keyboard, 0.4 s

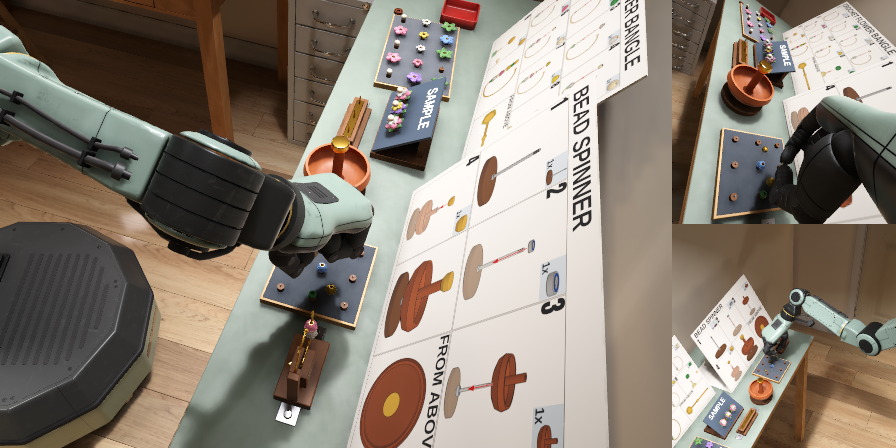R 17 517 338, 6 100 -2, 72 -3 69, 0, tips 22 44 128, 25 67 131, 8 54 76, -14 51 67. Camera 598, 6 80 60, 100 -8 0

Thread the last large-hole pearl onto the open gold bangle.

> r23 s42 i1 e16 j1
